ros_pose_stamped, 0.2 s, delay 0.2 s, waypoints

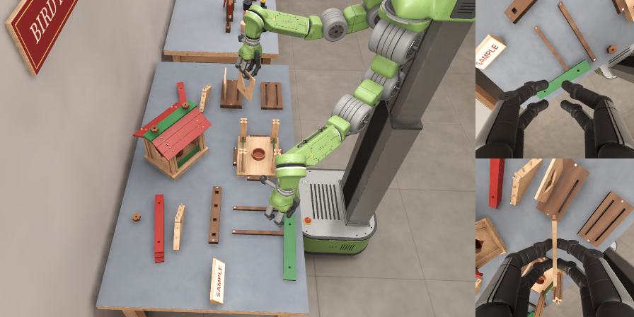R 498 -123 217, 9 6 -99, -82 -55 -11, 0, tips 18 -8 145, 18 8 146, -18 7 146, -18 -8 146. L 376 540 200, 0 0 -100, -63 -77 0, 19, tips 18 18 146, 18 -18 146, -18 -18 147, -18 18 146. Base. Camera 501 1160 1254, 1 -62 -78, -100 -4 1
right_pose: {position: {x: 0.4975, y: -0.1235, z: 0.2172}, orientation: {x: -0.881, y: 0.469, z: -0.028, w: 0.048}}
right_gripper: {position: 0.0000}
right_thumb: {thumb_x: 0.0185, thumb_y: -0.0077, thumb_z: 0.1455}
right_index: {index_x: 0.0184, index_y: 0.0079, index_z: 0.1456}
right_middle: {middle_x: -0.0184, middle_y: 0.0074, middle_z: 0.1456}
right_ring: {ring_x: -0.0184, ring_y: -0.0083, ring_z: 0.1458}
left_pose: {position: {x: 0.3761, y: 0.5402, z: 0.2000}, orientation: {x: -0.942, y: 0.337, z: -0.002, w: 0.001}}
left_gripper: {position: 0.0193}
left_thumb: {thumb_x: 0.0184, thumb_y: 0.0178, thumb_z: 0.1460}
left_index: {index_x: 0.0184, index_y: -0.0175, index_z: 0.1463}
left_middle: {middle_x: -0.0184, middle_y: -0.0176, middle_z: 0.1465}
left_ring: {ring_x: -0.0184, ring_y: 0.0181, ring_z: 0.1465}
base: {forward: 0.0000, left: 0.0000, turn_left: 0.000}

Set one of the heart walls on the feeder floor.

right_pose: {position: {x: 0.4634, y: -0.0147, z: 0.2572}, orientation: {x: -0.983, y: 0.143, z: -0.014, w: 0.116}}
right_thumb: {thumb_x: 0.0184, thumb_y: 0.0119, thumb_z: 0.1341}
right_index: {index_x: 0.0184, index_y: -0.0206, index_z: 0.1281}
right_middle: {middle_x: -0.0184, middle_y: -0.0225, middle_z: 0.1277}
right_ring: {ring_x: -0.0184, ring_y: 0.0209, ring_z: 0.1276}
left_pose: {position: {x: 0.3761, y: 0.5402, z: 0.2000}, orientation: {x: -0.940, y: 0.342, z: -0.003, w: 0.002}}
left_gripper: {position: 0.0201}
left_thumb: {thumb_x: 0.0184, thumb_y: 0.0176, thumb_z: 0.1460}
left_index: {index_x: 0.0184, index_y: -0.0174, index_z: 0.1463}
left_ring: {ring_x: -0.0184, ring_y: 0.0177, ring_z: 0.1465}
base: {forward: -0.0001, left: 0.0005, turn_left: 0.000}
